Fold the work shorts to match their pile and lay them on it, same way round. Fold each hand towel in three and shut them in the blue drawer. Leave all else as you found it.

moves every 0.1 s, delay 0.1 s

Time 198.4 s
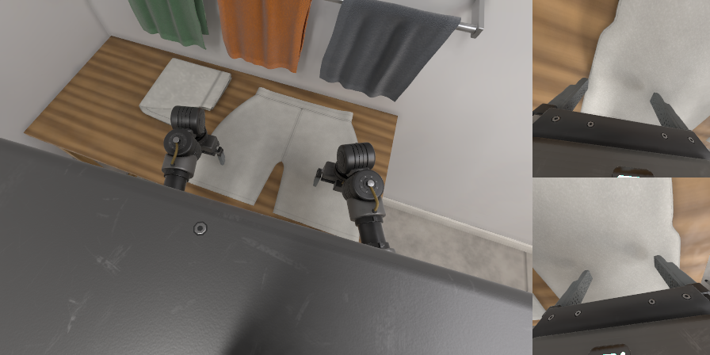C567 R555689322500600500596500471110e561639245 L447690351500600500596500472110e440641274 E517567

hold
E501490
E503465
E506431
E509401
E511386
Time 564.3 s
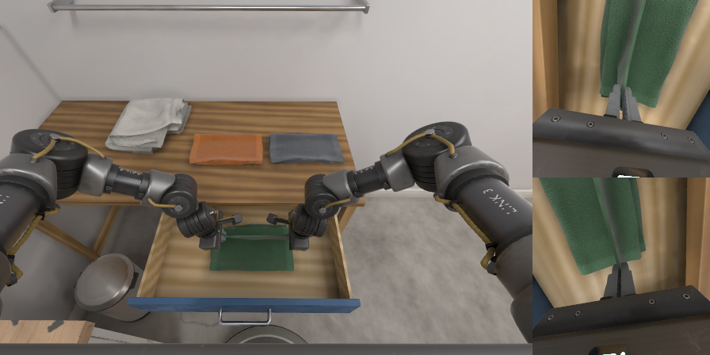C552 R519689333487596524501476597003e578584325 L464687333514596523499524403006e403583321 E500552

R500514484 L500516482503500500500e500516493
R500515483502500500500 L499517482503500500500e500517492
R500515483503500500500e504521490 L499517482503500500500e500517492
R500515483503500500500e507526487 L500516482503500500500e500518491
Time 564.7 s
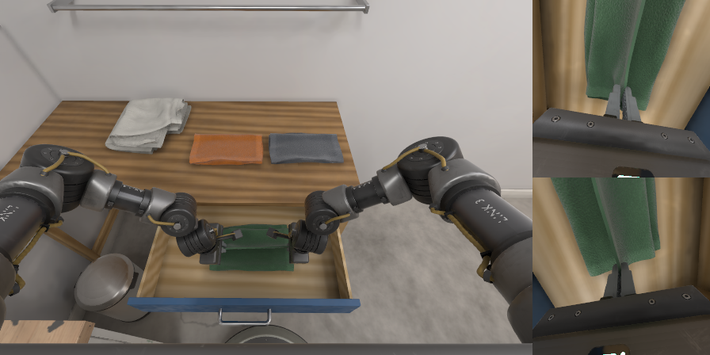C552 R519695327487595527501473596003e578590323 L464694326514595527499527404006e403590318 E500552

R501515483503500500500e506523487 L500516482503500500500e496521487
R500514484503500500500 L500515483502500500500e493523484
R500512486 L499513485502500500500e494519486
R499509490502499500500 L499509489e498513491
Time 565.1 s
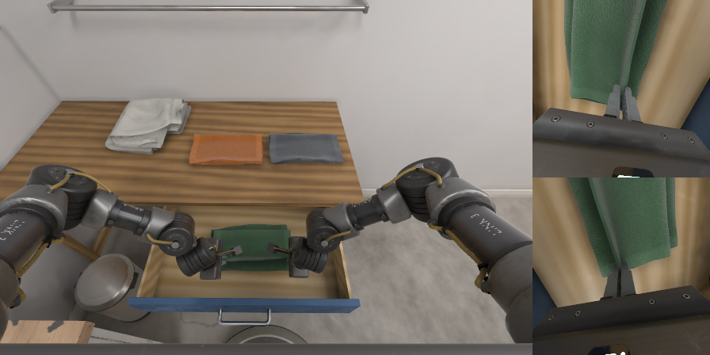C552 R519701321487594530501470595003e579598319 L464700319514594530499530405006e401598313 E500552

R500505495 L500505494
hold
hold
hold
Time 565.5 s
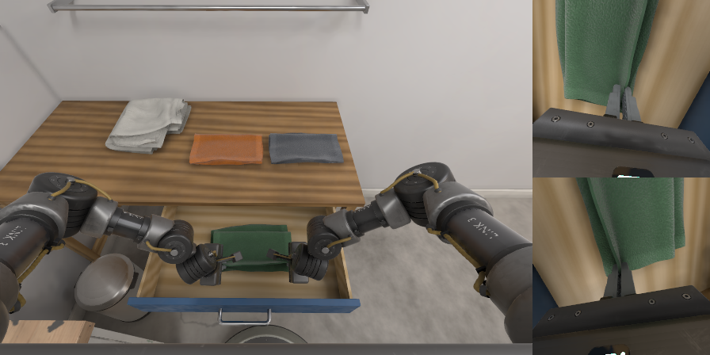C552 R519702319486594531501469595003e579599318 L464701317514594530499531405006e401599312 E500552

L499500500
R500498498500500500521 L499501500501500500518
R500497496 L500499499
R501496496 L500498498
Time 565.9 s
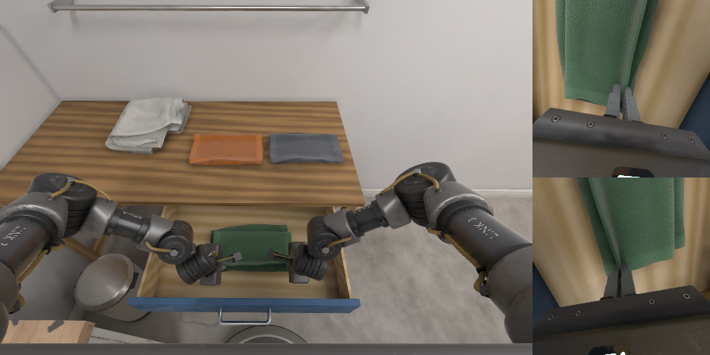C552 R519701318486594531501469595017e579599318 L464702317514594531499531405009e400599311 E500552

hold
R500499500 L500499500
hold
R499498499 L500497500
R500493498 L500493499
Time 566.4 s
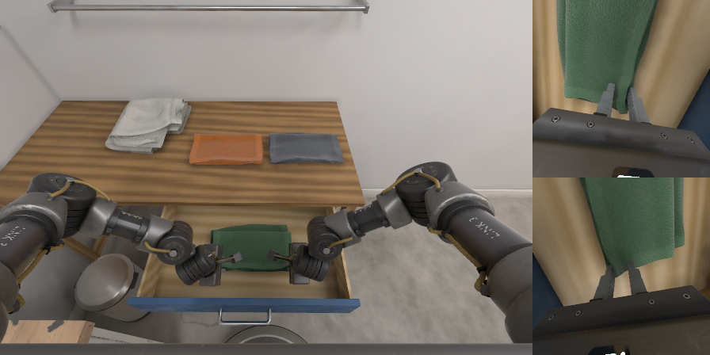C552 R519701318486594531501469595024e580599318 L464701317514594531499532405024e400599311 E500552

R500489498500500499504 L500489499500500500504
R500487498 L500488499
R500488498500500500506 L500488499500500500506
R500488497 L500488499
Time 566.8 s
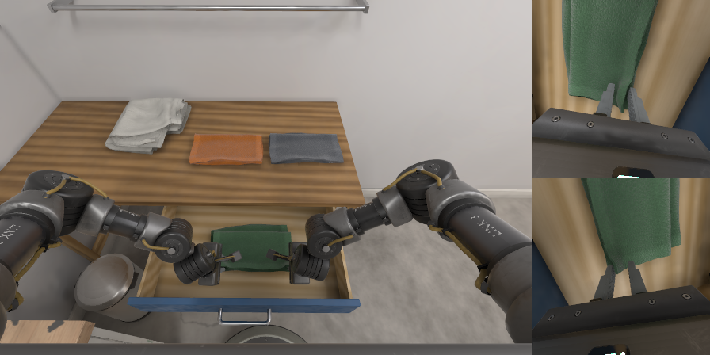C552 R519697317487594531500469595030e580597319 L464697317514594531499531405030e399597312 E500552

R501491498 L500490499
hold
hold
L500500500
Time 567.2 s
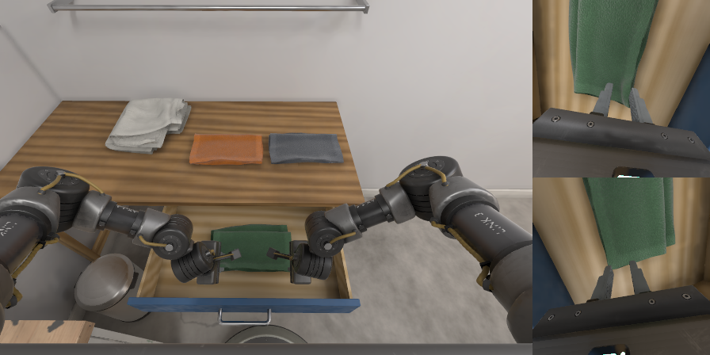C552 R519694317486594531501469595030e580596319 L464694316514594531499532405030e398596313 E500552

hold
hold
hold
R499491500 L500492501499500500500
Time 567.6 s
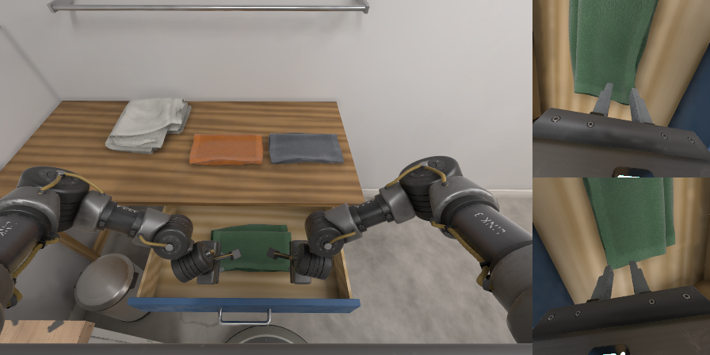C552 R519694317486594531501469595030e580596319 L464694316514594531499532405030e399596313 E500552

R498482501499501500504 L499482502498500500503e499486508
R495471505498501500500 L498471506497500500500e498477512
R494466508496500500507 L497466509496501500506e498471514
R491464511496500500500 L496465512496500500500e497469513
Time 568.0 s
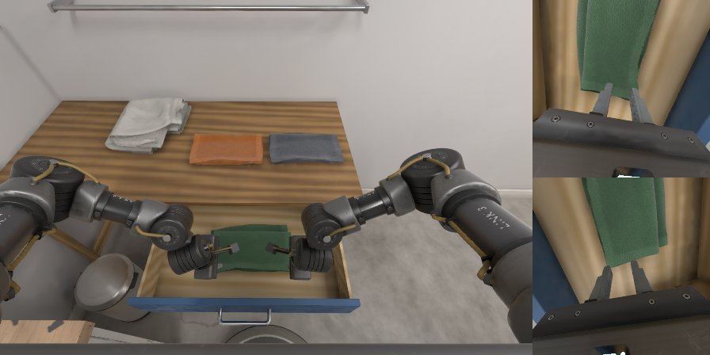C552 R517684318486595528501472596037e579590323 L463684318514595528499528404036e398588317 E500552

R490467512497500500504 L493468514496500501504e497468512
R487470516497500500500 L491469517497500501500e495468509
R485471520497500500504 L488470521497500502505
R482472525497500500500 L486472524497499502500
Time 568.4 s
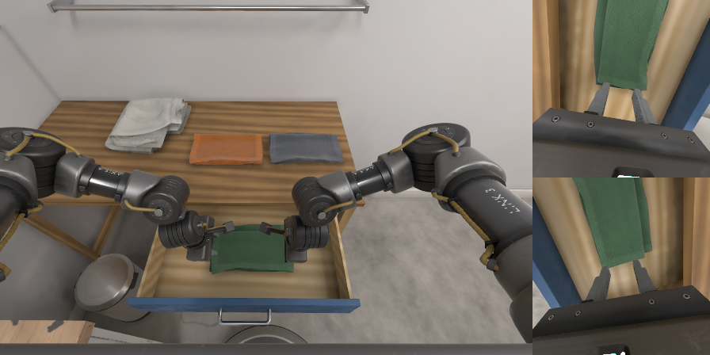C552 R512671325486596524501476597045e576579327 L460671325513596523499524403045e396575320 E500552

R480474527497500499504 L484475528497499502504
R479479530497500500500e483477507 L482479529497499502500
R479484531497500500505 L481484530497500502504
R480490531498500500500 L482489531498500502500
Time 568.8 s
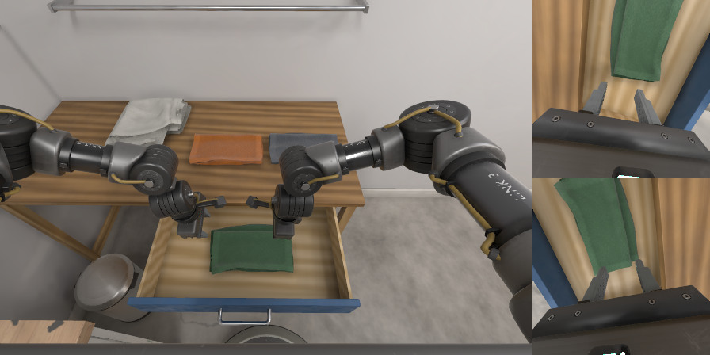C552 R504662336487597520501480598054e569570330 L453662336510598519499519402053e391565320 E500552

R480494530498500500505 L483495530498500502505
R480496531 L482497531498499502500
R480497531499500500504 L482498531498499502505e499491501
R481498532499500499500 L482498533499500502500e504492503
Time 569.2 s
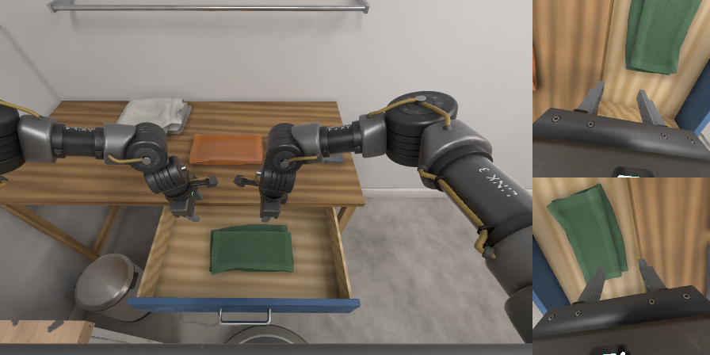C552 R496661348487598517501483598063e561568330 L446661349508598516499516401063e390562320 E500552

R480498534498500499505 L482498534499500502504e506493504
R480499535 L482499534499500502500
R480499534499500500500 L482499534499499502503
R484500529 L484499529
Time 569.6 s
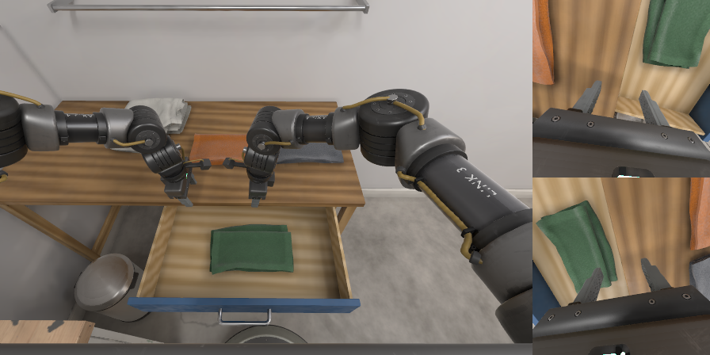C552 R488660362488598515501485599068e548568329 L438660362505599514499514401070e392560322 E500552

R488500521499501500500 L489499521499500501500
R494500512 L494499512
R498499504500500500503
hold
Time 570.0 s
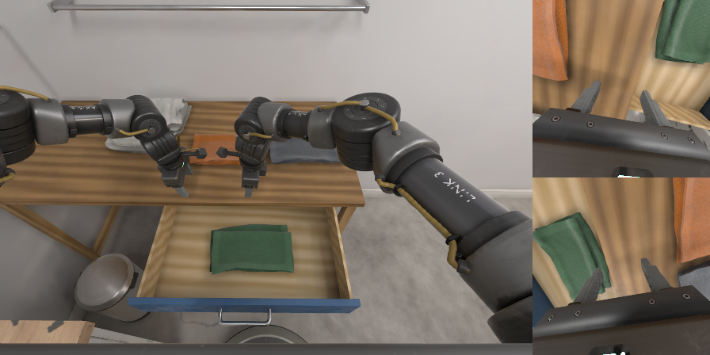C552 R485660368488598513501487599068e541568327 L435660368504599513499513401070e394560323 E500552

R500499500501500500500
hold
hold
hold
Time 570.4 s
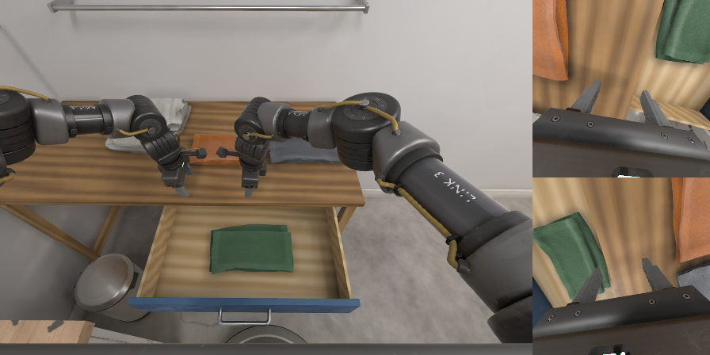C552 R485660368488598514501486599071e541568328 L435660368504599513499514401070e394560323 E500552

hold
R501500500
hold
hold
hold
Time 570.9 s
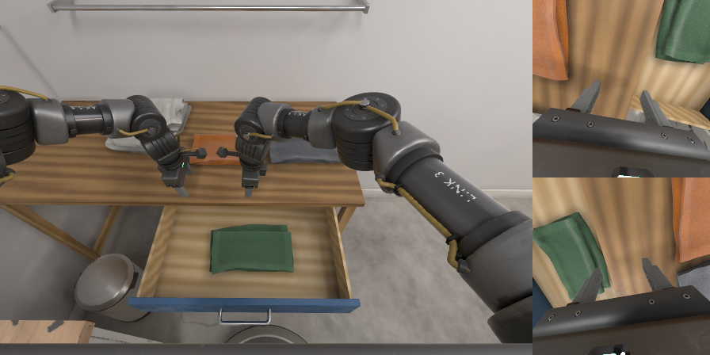C552 R485660368488598514501486599071e541568328 L435660368504599514499514401070e394560323 E500552

B504500500
B515500500
B531500500
B544500500
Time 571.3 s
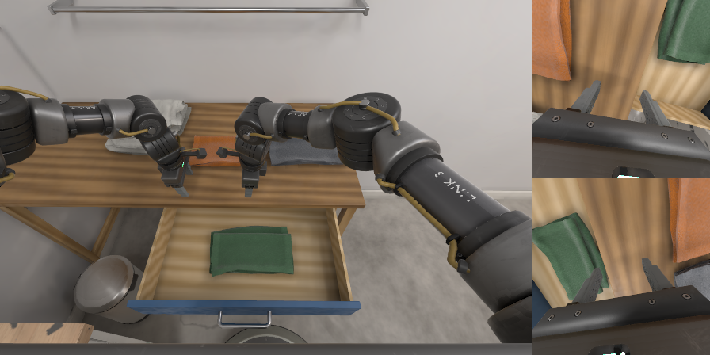C552 R485659369488598515501485599071e541568330 L435659369504599514499514401070e394560325 E500552

B552500500
B554500500
B548500500
B537500499
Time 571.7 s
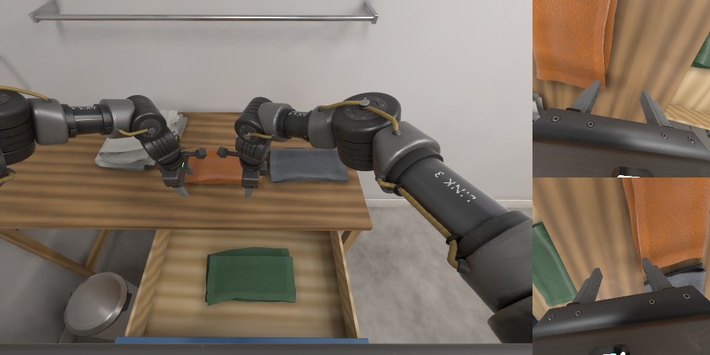C552 R485661367488598514501486599071e541568326 L435661368504599513499513401070e394560321 E500552

B521500499
hold
hold
hold
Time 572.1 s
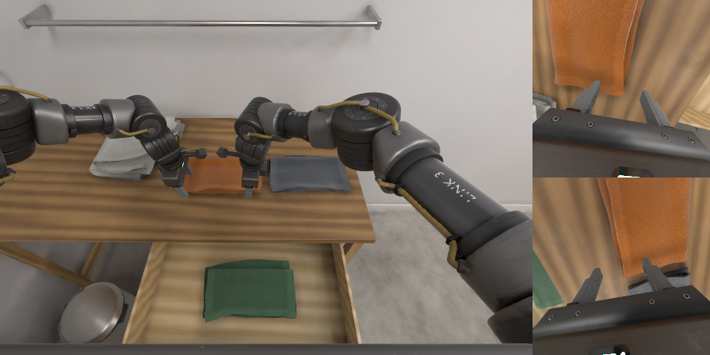C552 R485660368488598514501486599071e541568327 L435660368504599513499513401070e394560322 E500552

hold
hold
hold
hold
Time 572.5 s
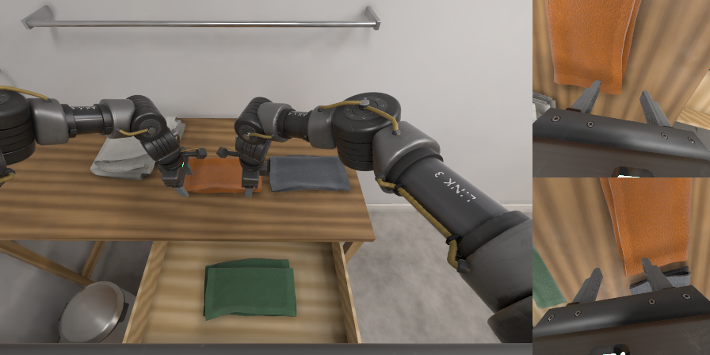C552 R485660368488598514501486599071e541568327 L435660368504599513499513401070e394560322 E500552

hold
R500506506500500499500 L501505505
R499514515499500498500 L501513512499500500500
R499520517498500497500 L502520514
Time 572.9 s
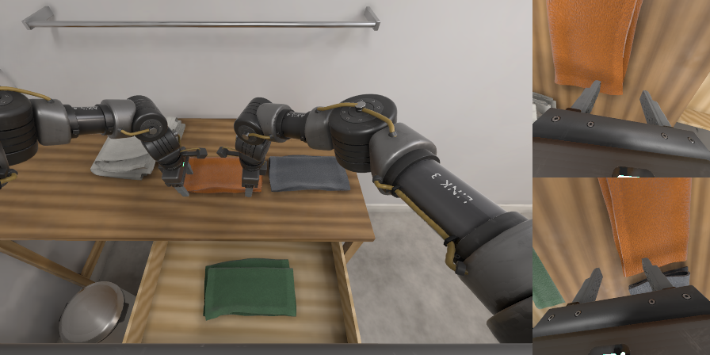C552 R485662371489598514501486599071e536570326 L435662371504599513499513401070e396562324 E500552

R499520513 L501521512499499501500
R498519507499500499500 L502519507
R496515505501500500500e474514484 L502516503
R497513502500500500500e488504493 L502514501500500500500
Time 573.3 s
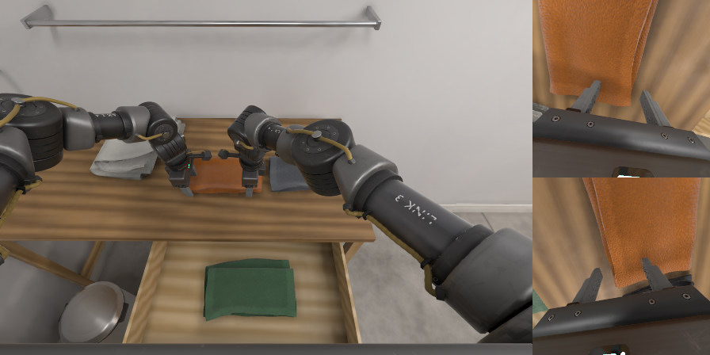C552 R484670374491599512501488599071e522577318 L436670374503599512500512401070e402567325 E500552

R501509501e501498501 L501509501
Re502498502 L501504501
L501500501500500500500
R501500500
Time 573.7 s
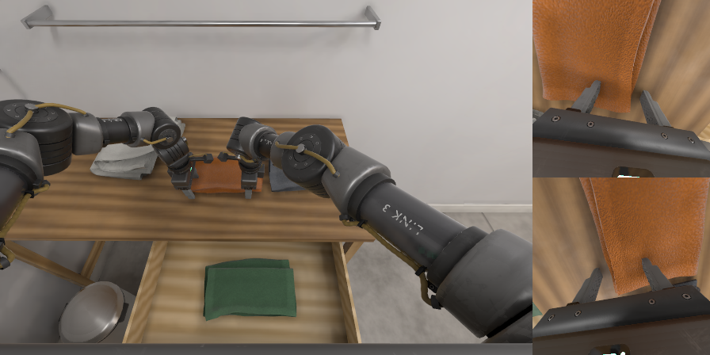C552 R484672374491599511501489599071e522576318 L436672374503599512499512401070e404569325 E500552

hold
R500501500 L500501500
R501502500 L500503500499500500500
R502503499500499499500 L500504500
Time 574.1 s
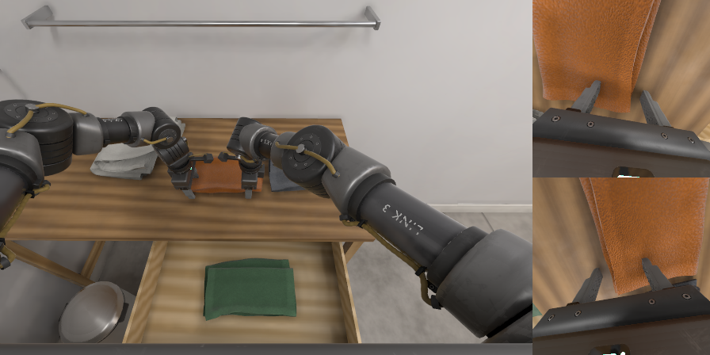C552 R484673375491599512501489599071e522577318 L437673374503599511499511401070e404569325 E500552

R502502499 L500503500
L500503499
hold
hold
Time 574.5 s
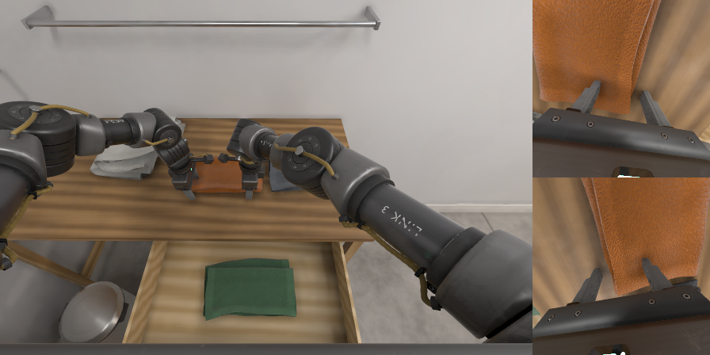C552 R484673375492599512500488599071e522577318 L436673374503599511499511401070e404570325 E500552

hold
R500502499499500503500 L500502500
R500502499499500508500
R501502500499500509500 L500503500
R501502501 L500504500
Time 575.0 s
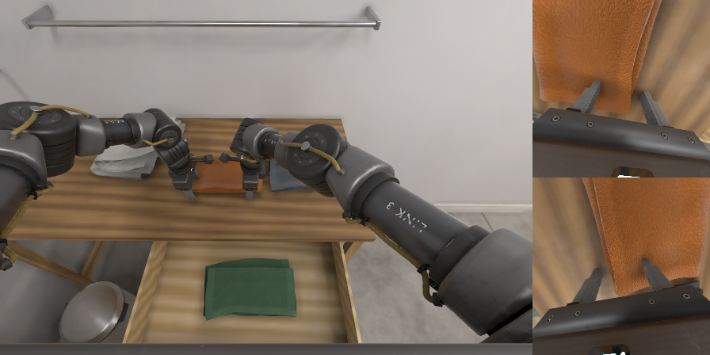C552 R485673375485598511501489599071e529576322 L437674375504599512499512401070e405570326 E500552

hold
R500503500500500500495 L500504499499500499495
R500504501 L500504500
R500504502500500500490 L500504501500500500491
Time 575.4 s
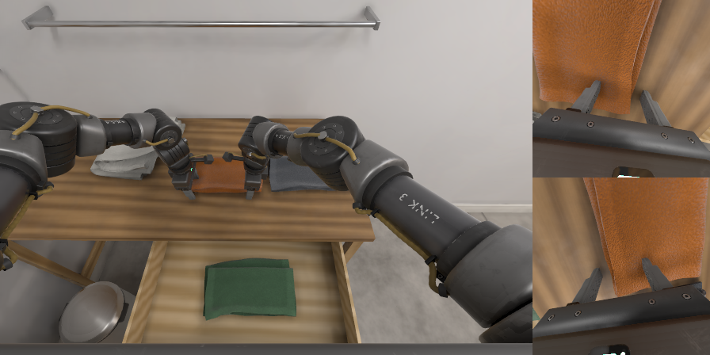C552 R485673375483598511501489599071e531576323 L437674375504599511500511401065e405570326 E500552

R501503504 L500504502
R501503504501500500495 L500504502500500500496
R500504504 L500505503
R500504503501501500496 L500504503500500500495
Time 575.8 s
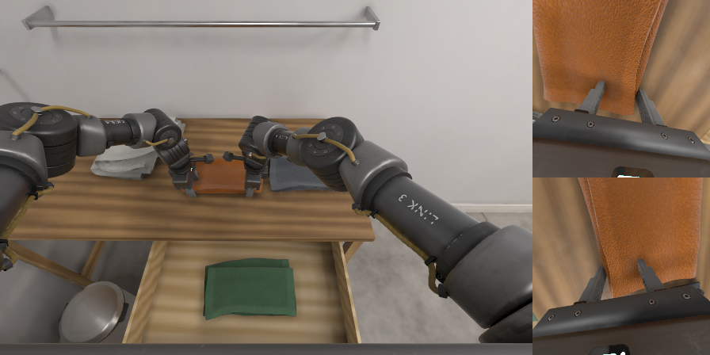C552 R484673376482598512501488599056e530576323 L437674376504599513500513401056e405571326 E500552

R500504504 L500505504501500500500
R500503504501500500493 L500505503501500500493
R500504505502500500500 L499505503501500500500
R500504504502500500497 L499504503
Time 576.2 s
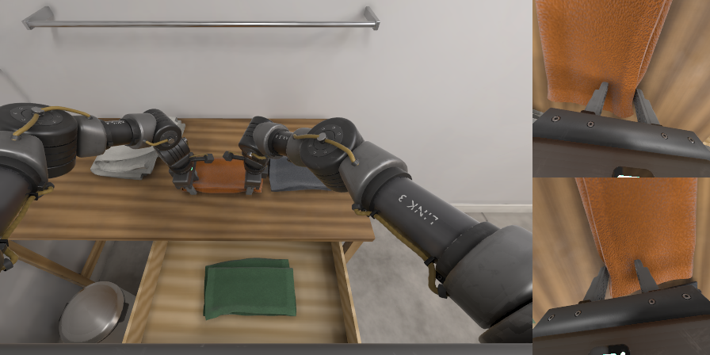C552 R484673377482597514501486599045e530576323 L437674377504599515500515401044e404571326 E500552

R501504504 L499505504501500500497
R501504504501500499496 L500505504501500500490
R501504505502500499493 L499505503502501500500
R500503505502500500492 L499505503
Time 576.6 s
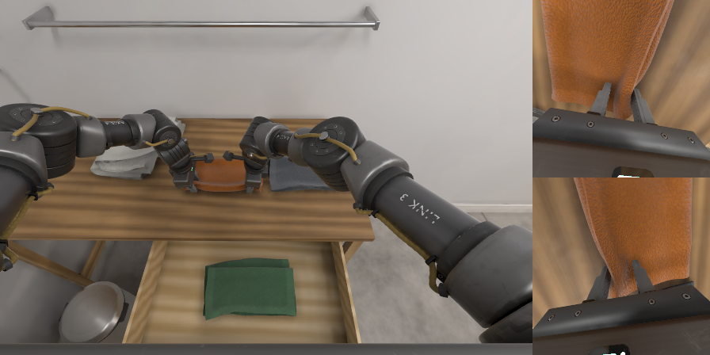C552 R484673378483597517501483599035e530576323 L437674378503599517500517401034e404571326 E500552

R500504504502500500500 L499504503502500500497
R500504504502500500500 L500505504502500500490
R501504505503500500497 L499505503502500500496
R501504506504500500490 L499505502502500500500
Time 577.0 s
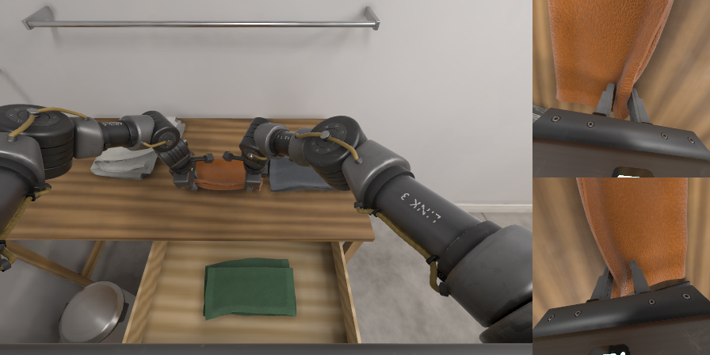C552 R484673379483596520501480598027e531576324 L436674379504598521499521402024e403571325 E500552

R501503505503500500495 L499505503502500500497
R500504504502500500479 L499505504502500500490
R500504506 L499505507501500500490
R501504508 L499505507500500500491
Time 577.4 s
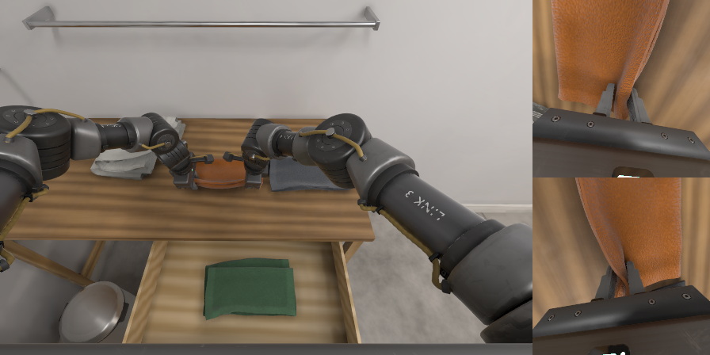C552 R484673381482595524501476597015e532576324 L436674381504597524499524403018e402571325 E500552

R501505507 L499505507499500500491
R501505505 L499505505499500500491
L499506502499500500493
L499506501499500500493
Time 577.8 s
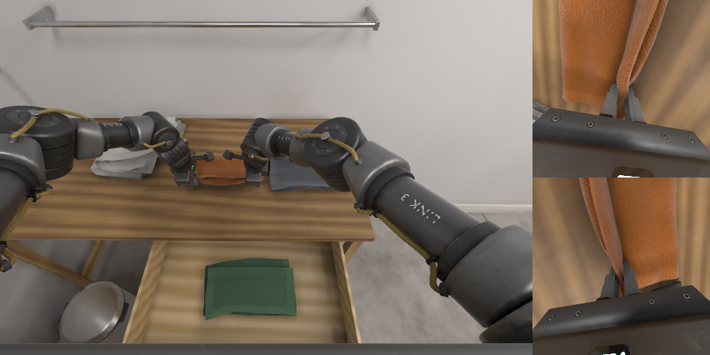C552 R484673382482595524501476597010e531576323 L437673382504597524499524403014e403572325 E500552

R501504503 L499505501499500500493
L499505501499500500494
L499506501499500500494
L499506501499500501494
